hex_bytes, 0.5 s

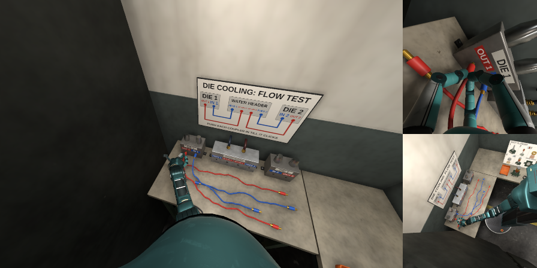R -122 797 531, 30 43 85, 89 -45 -9, 2, tips 0 -13 152, 3 1 147, -11 6 152. Base. Camera 852, 0 73 68, 100 0 0

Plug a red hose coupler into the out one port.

8037FE808800800800FFF80080080080080080080D7F37F9800800800
